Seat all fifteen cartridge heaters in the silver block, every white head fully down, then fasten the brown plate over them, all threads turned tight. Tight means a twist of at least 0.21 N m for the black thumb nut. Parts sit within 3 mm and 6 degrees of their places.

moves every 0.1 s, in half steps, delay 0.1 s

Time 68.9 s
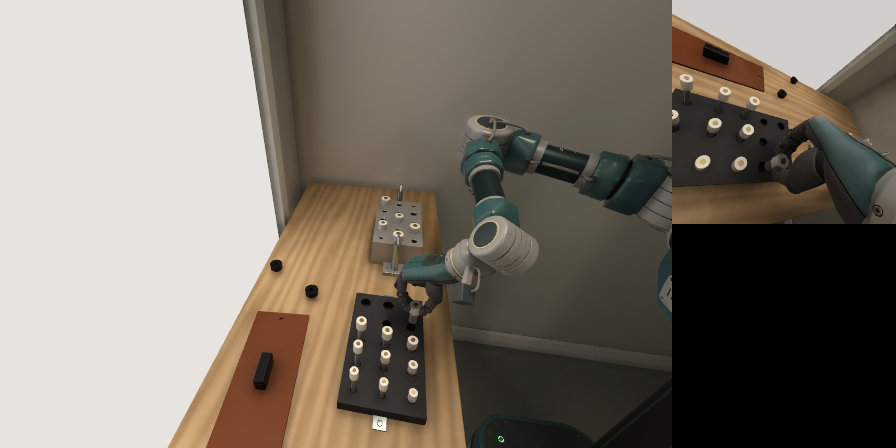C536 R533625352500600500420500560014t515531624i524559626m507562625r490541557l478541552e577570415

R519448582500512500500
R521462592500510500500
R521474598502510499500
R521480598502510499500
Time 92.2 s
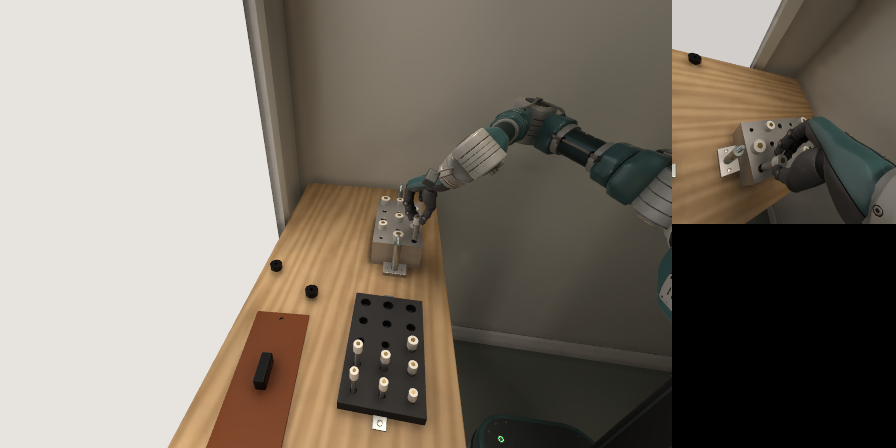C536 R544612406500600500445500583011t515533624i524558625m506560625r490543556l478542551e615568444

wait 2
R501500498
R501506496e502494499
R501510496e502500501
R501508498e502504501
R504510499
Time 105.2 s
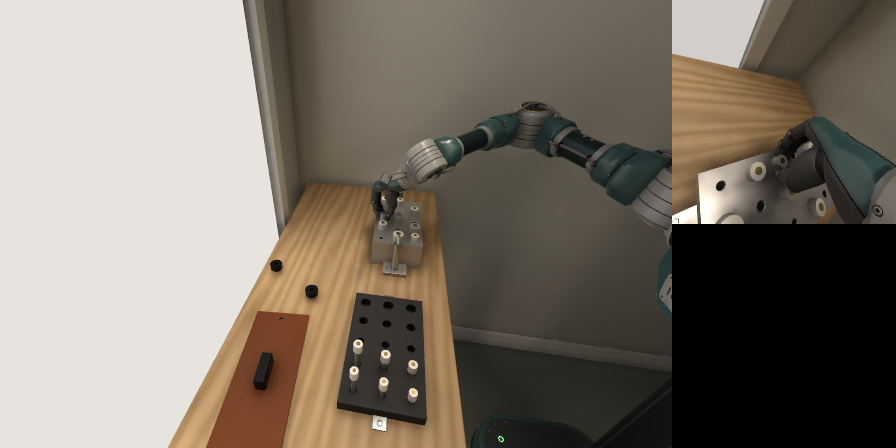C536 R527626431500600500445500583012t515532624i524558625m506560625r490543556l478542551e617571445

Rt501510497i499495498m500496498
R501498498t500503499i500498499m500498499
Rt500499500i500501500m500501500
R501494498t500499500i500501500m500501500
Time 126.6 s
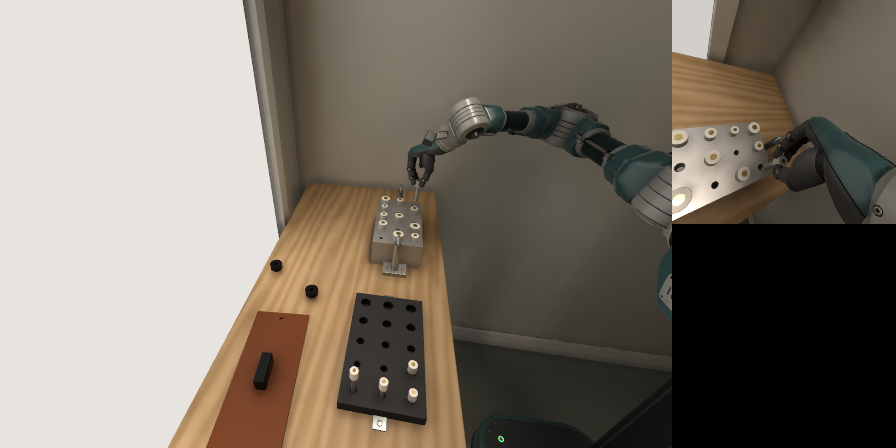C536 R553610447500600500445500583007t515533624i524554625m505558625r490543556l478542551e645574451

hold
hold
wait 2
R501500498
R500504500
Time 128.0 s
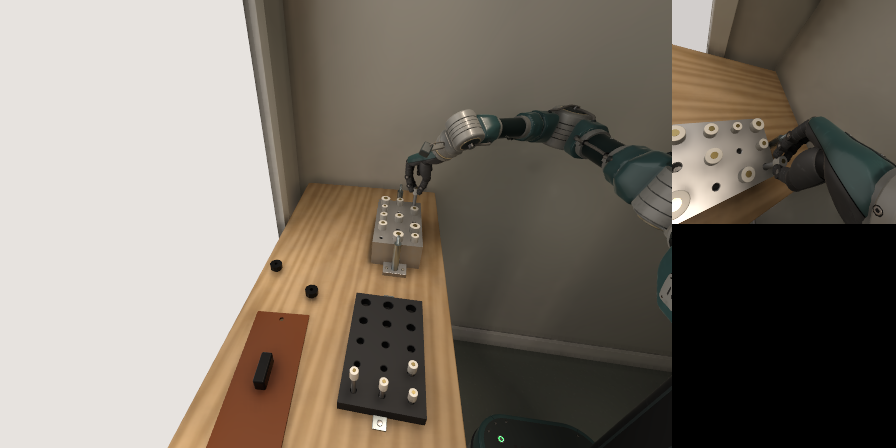C536 R552616447500600500445500584007t515533624i524554625m505558625r490543556l478542551e645575451

R501508498
R501510498
R501510498
R501508498
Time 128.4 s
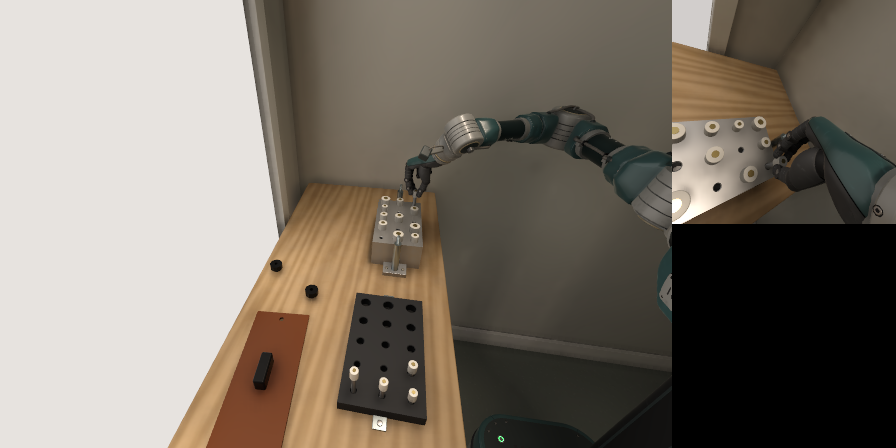C536 R552618447500600500445500584007t515533624i524554625m505558625r490543556l478542551e645575451

R501508498
R501510498
R503510497
R503508497
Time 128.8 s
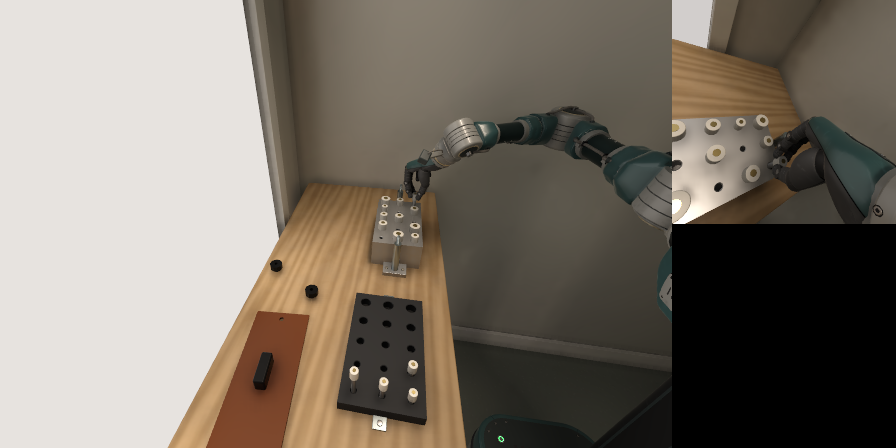C536 R552620447500600500445500584007t515533624i524554625m505558625r490543556l478542551e645576451

R501508498t502515495i498493497
R501508498
R501508498
R501508498
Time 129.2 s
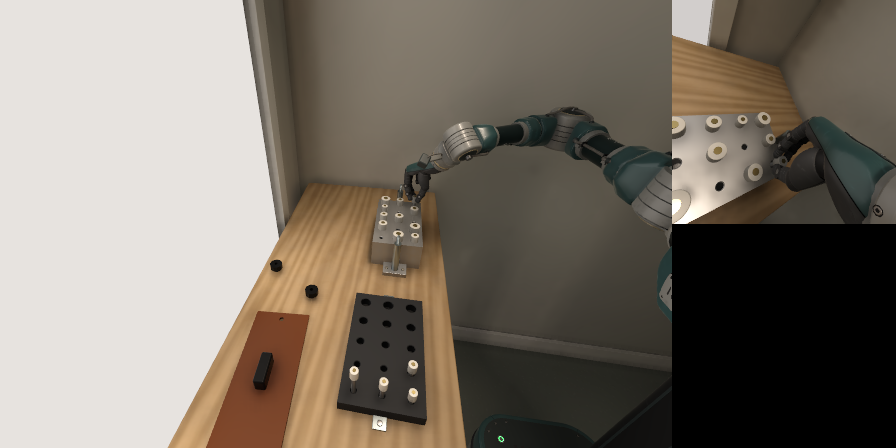C536 R552622447500600500445500584007t515534624i524554625m505558625r490543556l478542551e645576451

R501510498
R501510498
R501508498
R501508498
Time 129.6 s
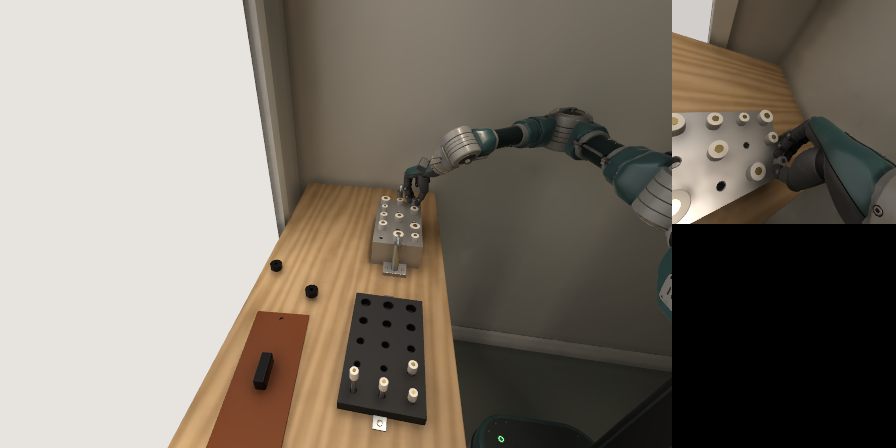C536 R552625447500600501445500584007t515534624i524554625m505558625r490543556l478542551e645576451

R503506497
hold
R501500498
hold
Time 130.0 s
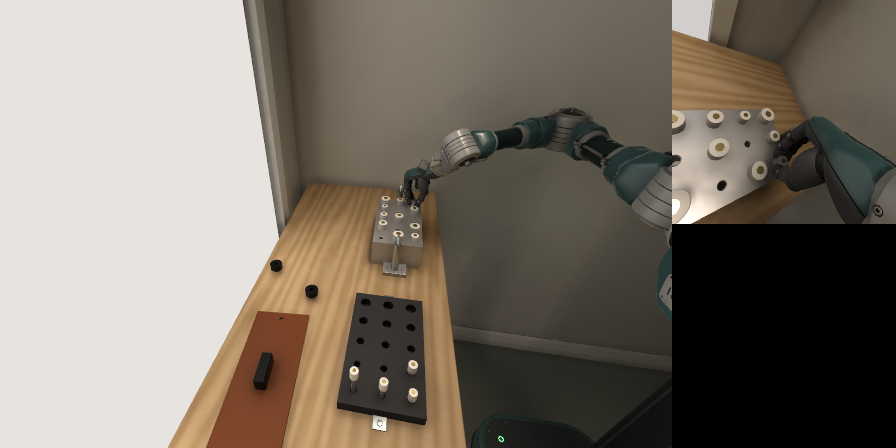C536 R552626447500600501445500584007t516534624i524555625m505558625r490543556l478542551e645577451

hold
R501498498t500507498i499496499m500496498
Rt500499500i500500501m500499500
R501496498i500501500m500501500
R501492498t500499500i500502499m500502500
R501482498t500499500i500502499m500502500
R501470496t500498500i500503500m500503500
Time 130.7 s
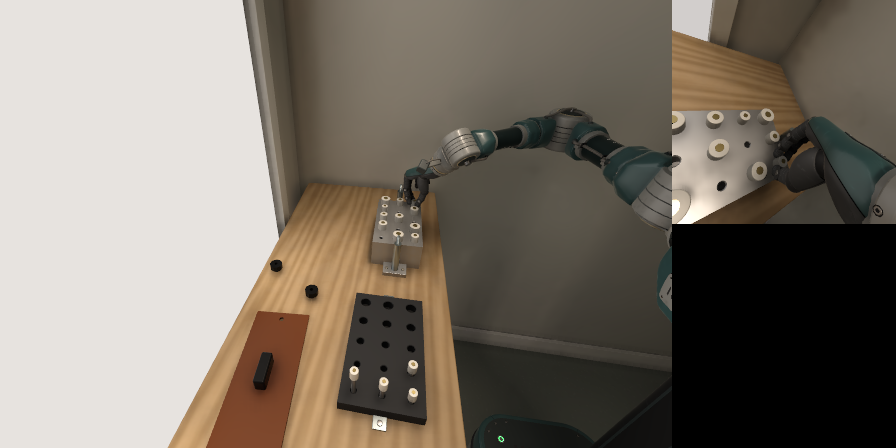C536 R552625447501600500445500584011t515532624i524556626m505560626r490543556l478542551e645577451

R500454484500498500500t500492500i500512500m500508500r500498504l500499503
R496446464500494500500t500492500i500512500m500509500r500499503
R489456432500492500500t500495500m501507500r500498507l501498506e472480497
R484476407500492500500t500498500r500500504l501499503e455476496
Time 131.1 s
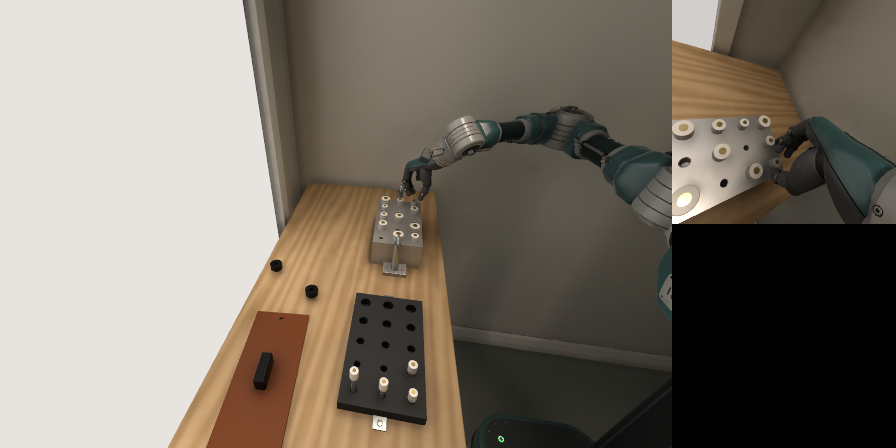C536 R552617444500600500443500582026t515526624i524566625m505567626r490542558l478541553e644575451

R480494393500492500500r500500504l500500503e442480493
R480504391500492500500r500500502l500500502e435482489
R482510393500492500500r500500502
R482510393500492500500r500500502
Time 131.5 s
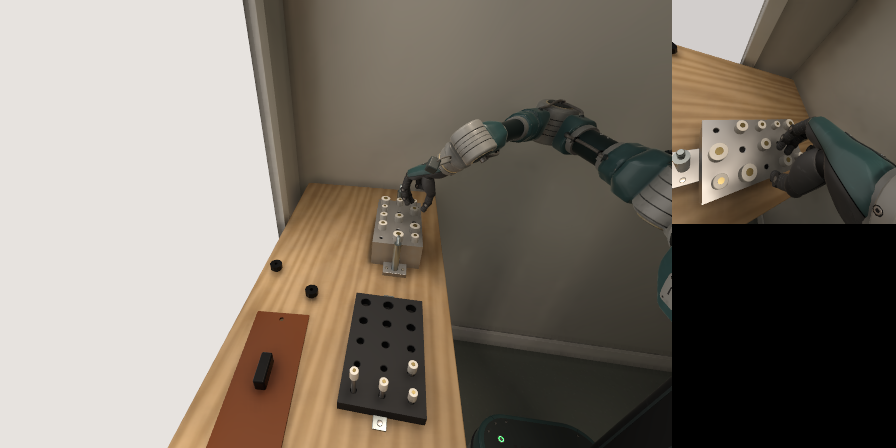C536 R547615420500600500438500578031t515524624i524570625m506570626r490541563l478540558e627569448

R482510391500492500500l501500501
R480510391498490501500r500499501
R480510391498490501500e419484464
R482510393500490500500r500499501l500499501
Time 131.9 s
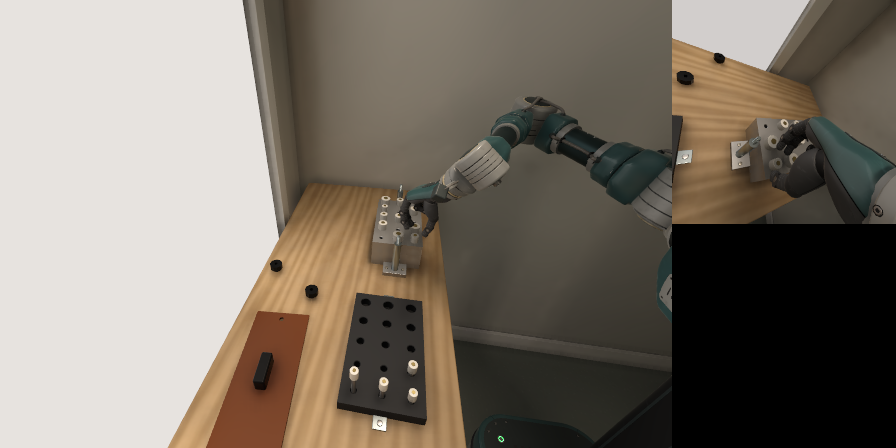C536 R542617397500600500433500574031t515524624i524570625m506570626r490541565l479540559e609566441

R482510393500490500500
R482510391500490500500
R482510391500490500500
R482510391500490500500
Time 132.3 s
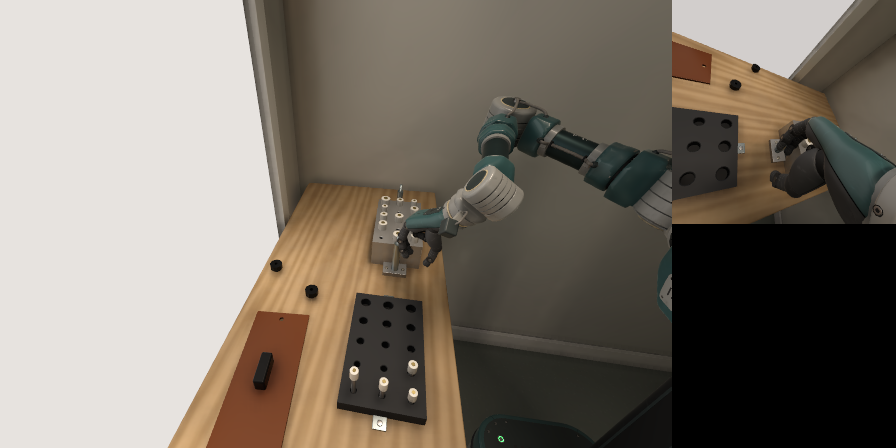C536 R538619376500600500428500570031t515524624i524570625m506570626r490540566l478539560e594565432

R482510393498490501500
R482510393498490501500e436498420
R481512393500492500500
R481510393501492502500
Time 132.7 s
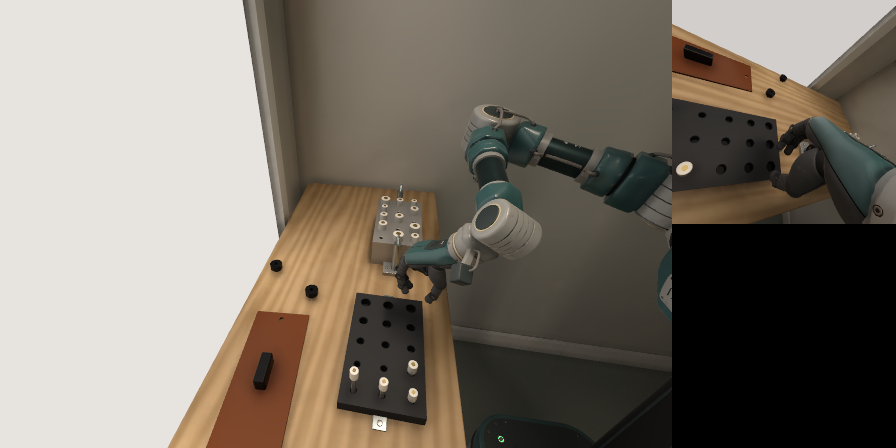C536 R533622350500600500423500564031t515524624i524570625m506570626r490540566l478539560e575565410

R483510401
R485512411498496501500
R489514430500496500500
R493516452500496500500
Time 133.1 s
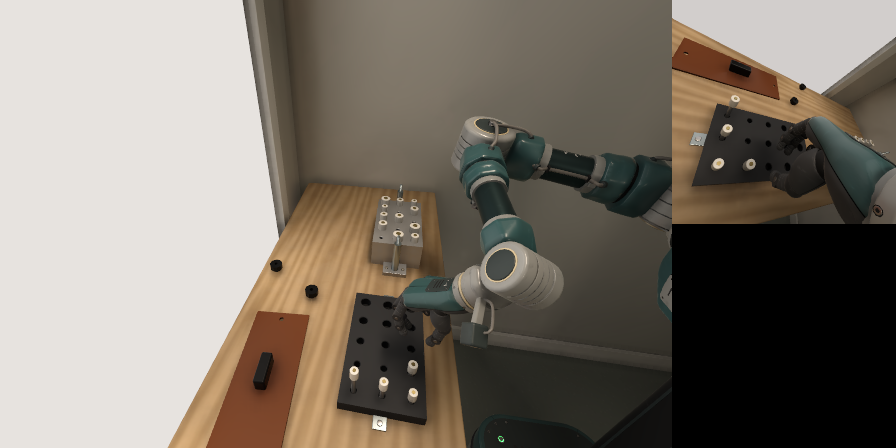C536 R530625332500600500421500561031t515524624i524570625m506570626r490540566l478539560e568566396

R497518476
R502518491499498502500
R502510499
hold
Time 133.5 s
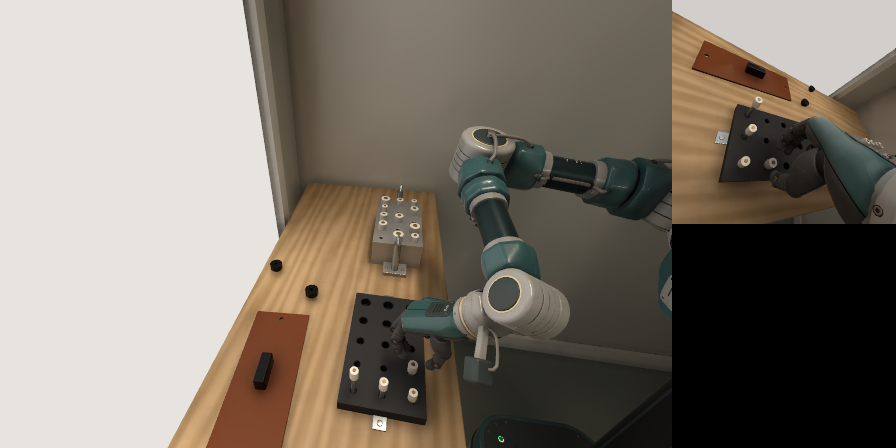C536 R528628325500600500419500559031t515524624i524570625m506570626r490540566l478539560e565568390

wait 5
R502500499
hold
hold
hold
R501508498t500505500i500495500m500494500
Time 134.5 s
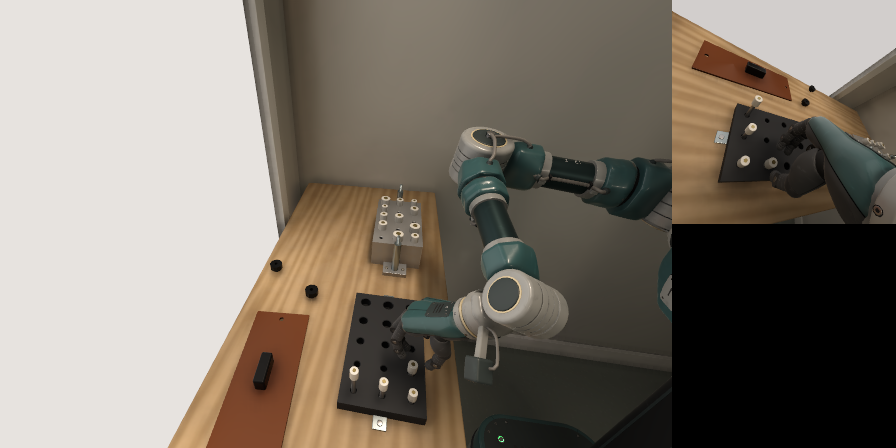C536 R528629326500600500419500559031t515524624i524570625m506570626r490540566l478539560e566568391

R499516498
R499526498t500505500i500495500m500494500
R499530498t500505500i500495500m500494500
R501526498t500504500i500495500m500494500
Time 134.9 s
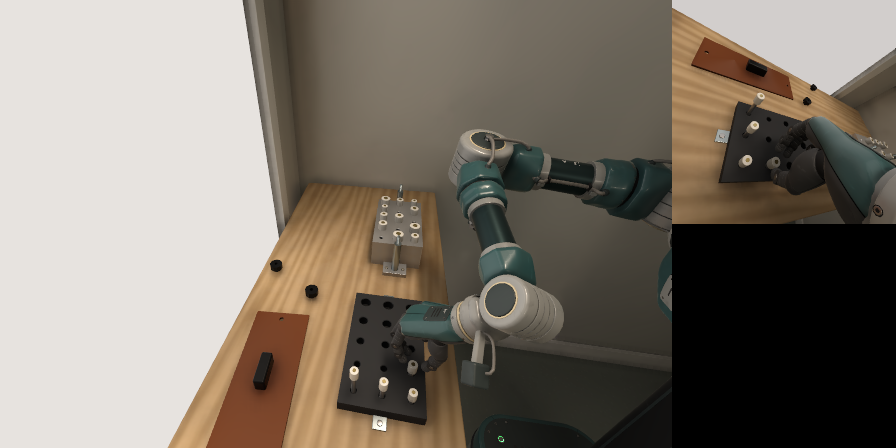C536 R528632326500600500419500559021t515528624i524565625m506564626r490540566l478539560e565570391

R502516499t500504500i500495500m500494500
Rt500505500i499495500m500494500
R503502497t500503500i499495500m500494499
Rt500503499i499499500m500498499
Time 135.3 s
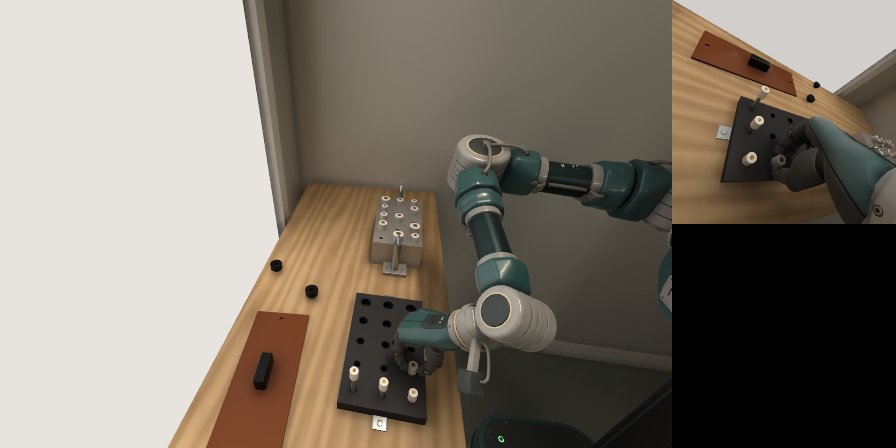C536 R528636326500600500419500559011t515532625i524559626m506558626r490540566l478539560e565572390

Rt500509497i499497498m500496497r500500499l501501499
Rt501515495i499495498m499495497r500500497l501501497
R501500498t501515495i499493498m499493497
Ri499493498r500500497l501500497
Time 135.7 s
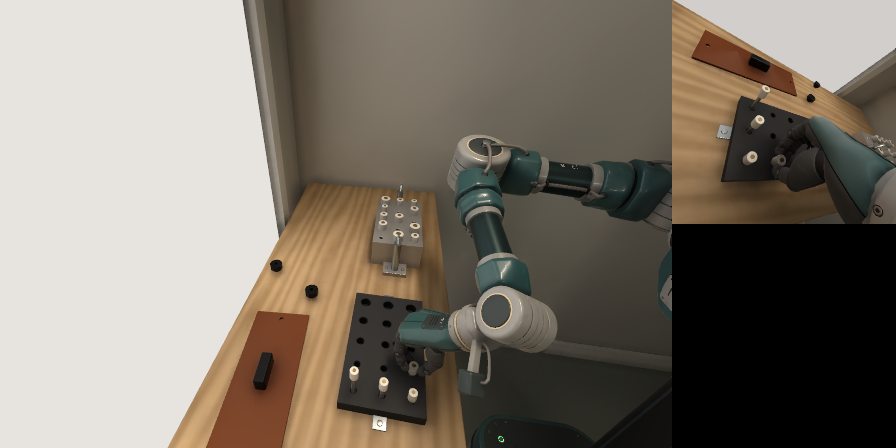C536 R528636326500600500419500559009t515534624i524559626m506557625r490540564l479540558e565572390

Ri499492497r500500497l501500498
Rl501500498
R501498498r500500497l500500498
R501494498
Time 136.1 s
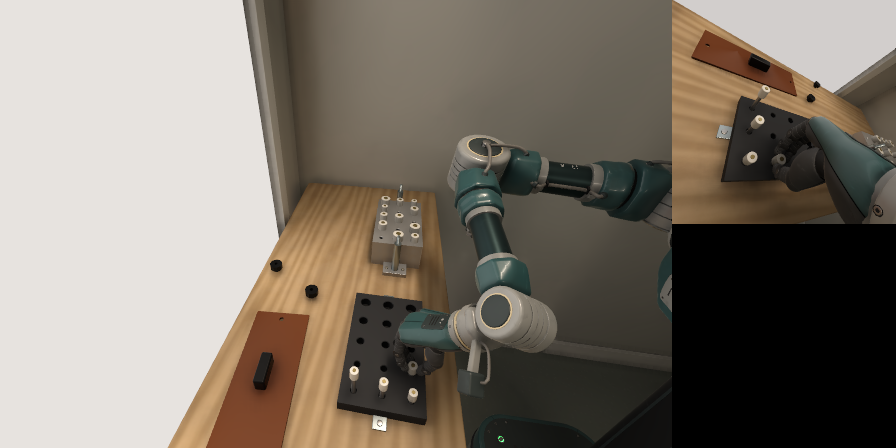C536 R528636326500600500419500559008t515534624i524559625m506556625r490540561l479540555e565572390

R501482498r500501497l500500498
R502468499
R501450504500502500500
R502438514502504499500r500501498l500501499
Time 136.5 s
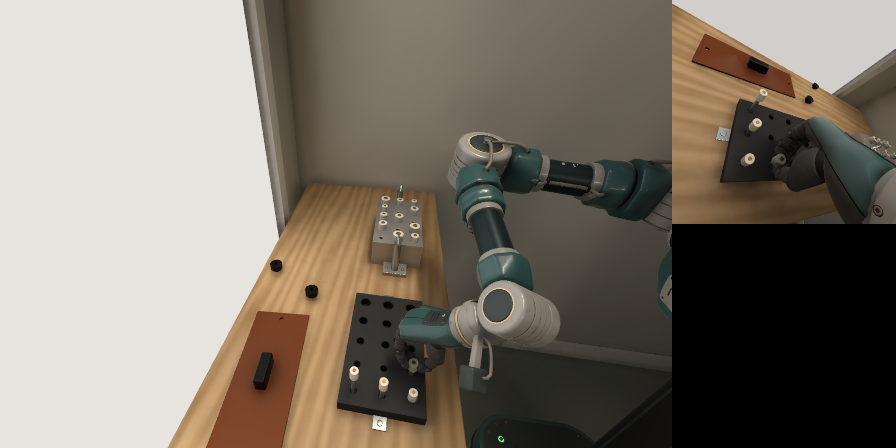C536 R528632326500600500419500559008t516534624i524559625m506556625r490541558l479540553e566569391

R505430540502506499500e521440531
R507432569500510500500e535436557
R509442591500510500500i498492497m500495497r500501499l500501499
R512458601499510498500
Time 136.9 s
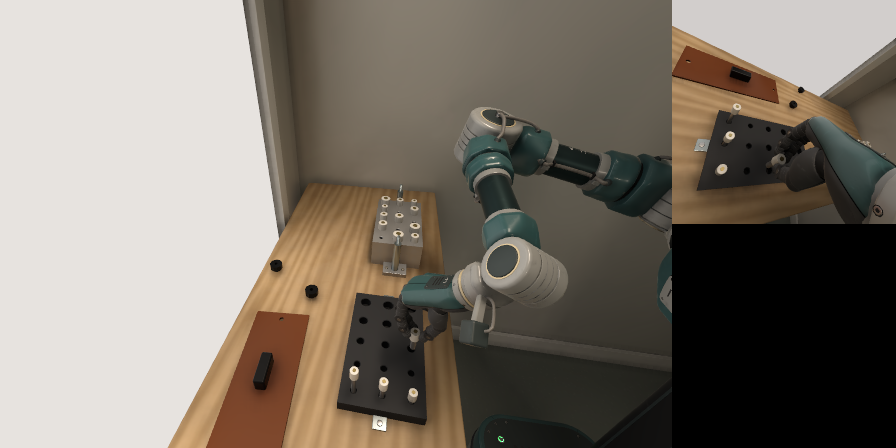C536 R529619335499600500422499563008t516534624i524559625m506556625r490542557l478541552e570559398

R511468605499510498500
R511472605502510499500
R511474605502510499500
R511474605500512500500
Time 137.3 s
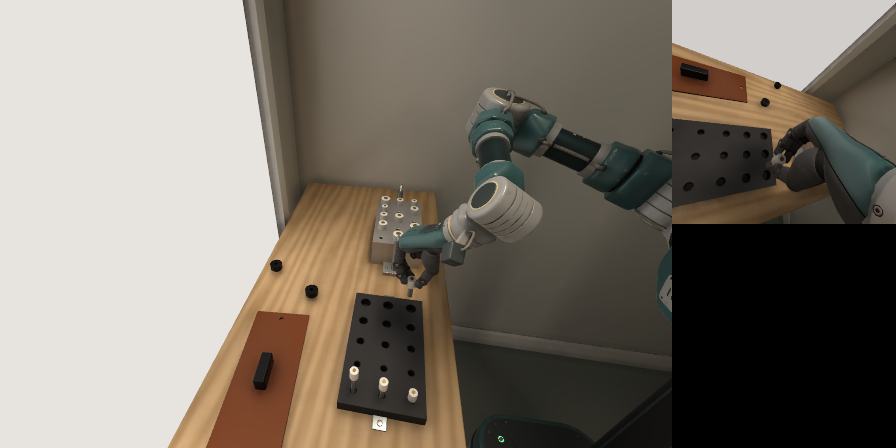C536 R531610361500600500428500569008t516534624i524559625m506556625r490542556l478541551e585556420

R511476605500512500500
R509476606502512499500
R509474606502510499500
R511476605502510499500
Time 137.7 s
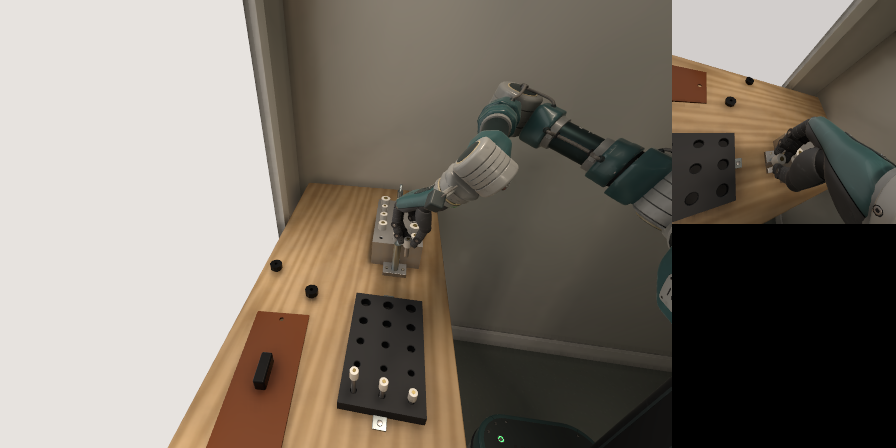C536 R533605384500600500434500575008t516534624i524559625m506556625r490542556l478541551e600557434

R511480607500510500500
R511490605500510500500t500512496m500495498r499501500e569512539
R509510599502512501500
R509530585502512501500
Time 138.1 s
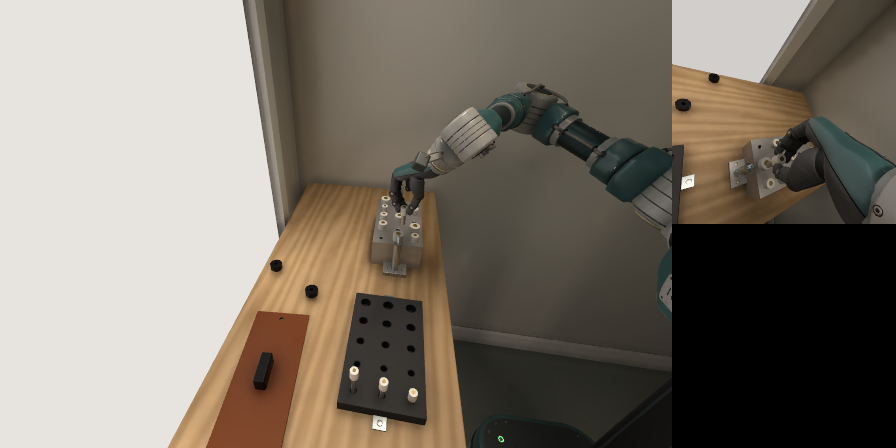C536 R535602408500600499440501580008t515534624i524559625m506556625r490543556l478541551e614560443

R507550554502510499500
R505558526500506500500
R502548506
R501528498
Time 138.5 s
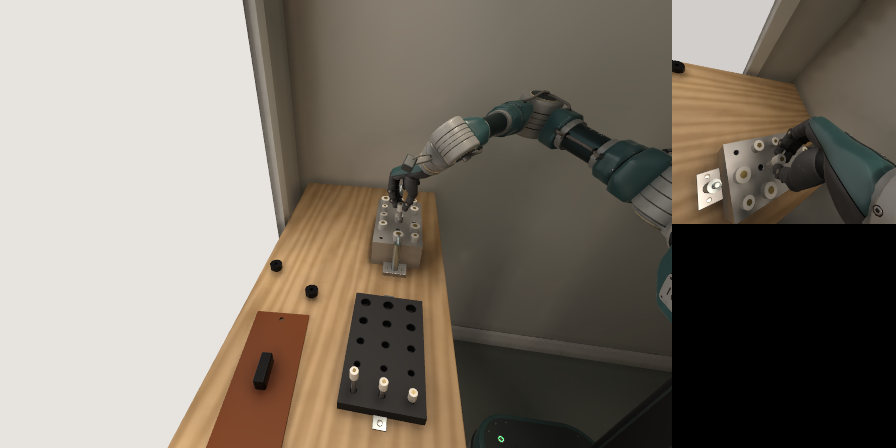C536 R536612418500600500445501583008t515535624i524559625m506556625r490543556l478541551e618565445

R501512496
R503504497
hold
hold
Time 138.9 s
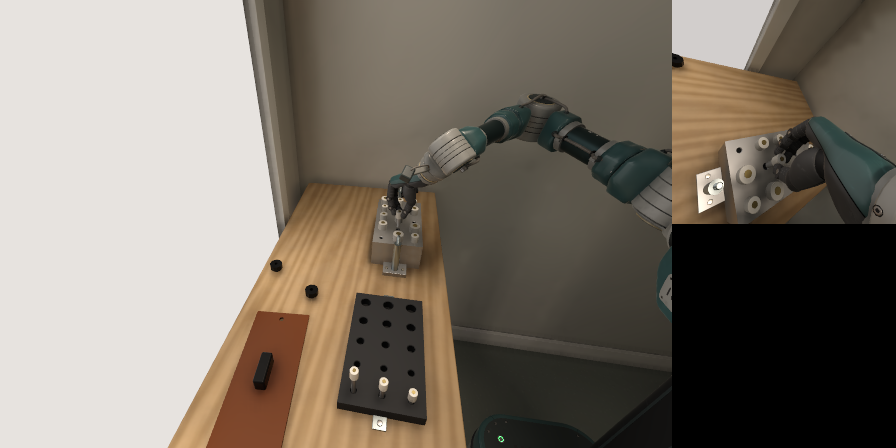C536 R536616418500600500445500583008t515535624i524559625m506556625r489543556l478541551e618566445

hold
R501500498
R501504498
R503508497
R503510497
